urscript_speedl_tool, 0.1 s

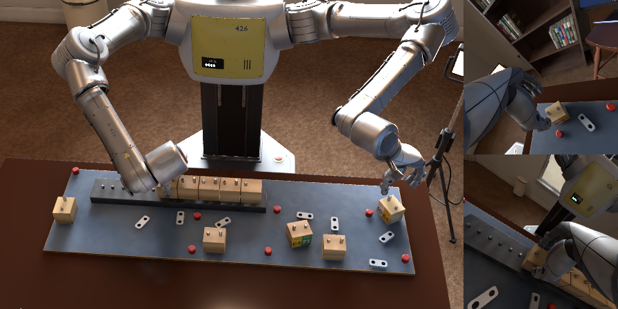R -158 1048 896, -8 100 2, 7 -2 100, 37, tips 14 23 134, 25 76 135, 6 76 135, -11 46 60. L 413 989 838, 0 100 0, -91 0 -42, 60, tips 12 -13 134, 25 -89 135, 7 -89 135, -11 -44 71. Base. Camera 1116, 0 72 69, 100 -1 0

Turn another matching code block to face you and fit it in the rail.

speedl(in_tool([0.000, 0.000, 0.000, 0.00, 0.00, 0.00]), a=5) # right
rq_move(199) # right
set_thumb([0.000, 0.000, 0.000]) # right
set_index([0.000, 0.000, 0.000]) # right
set_middle([0.000, 0.000, 0.000]) # right
set_ring([0.000, 0.000, 0.000]) # right
speedl(in_tool([0.000, 0.000, 0.000, 0.00, 0.00, 0.00]), a=5) # left
rq_move(109) # left
set_thumb([0.000, 0.000, 0.000]) # left
set_index([0.000, 0.000, 0.000]) # left
set_middle([0.000, 0.000, 0.000]) # left
set_ring([0.000, 0.000, 0.000]) # left
set_base([0.000, 0.000, 0.00])
